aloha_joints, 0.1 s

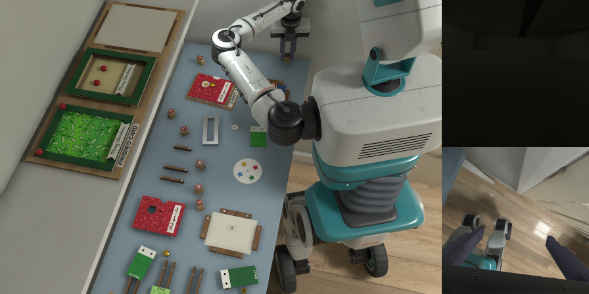R joints -13 130 45 127 -44 85 -124, 294 -229 270, 0 0 -100, 0 -100 0, 128. L joints 89 23 -95 80 90 -84 47, 523 104 42, 1 0 -100, -18 -98 0, 21. Torso joints 313. Base. Camera -575 452 1313, 52 -3 -86, -16 -99 -6
[1.557, 0.402, -1.667, 1.403, 1.568, -1.466, 0.816, 0.16, -0.233, 2.269, 0.788, 2.210, -0.764, 1.491, -2.170, 1.00, 0.313, 0.000, 0.000, 0.000]

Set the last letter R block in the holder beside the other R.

[1.600, 0.444, -1.648, 1.475, 1.598, -1.510, 0.844, 0.00, -0.233, 2.269, 0.788, 2.212, -0.765, 1.489, -2.169, 1.00, 0.314, 0.000, 0.000, 0.000]
